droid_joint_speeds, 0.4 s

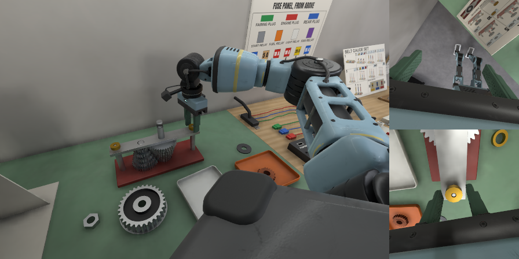R joints 134 73 -110 91 -85 89 127, 478 -500 131, 0 -1 -100, 94 -33 0, 42. L joints 4 144 43 96 140 -93 38, 425 261 398, 0 0 -100, 0 -100 0, 110. Torso joints 434. Base. Head -54 36. Camera 151 -70 501, 48 -65 -58, -81 -59 0

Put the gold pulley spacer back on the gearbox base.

[0.04, -0.01, 0.03, 0.00, 0.01, 0.07, 0.00, 0.62, 0.00, 0.00, 0.00, 0.00, 0.00, 0.00, 0.00, 0.00, 0.000, 0.000, 0.000, 0.000, 0.00, 0.00]
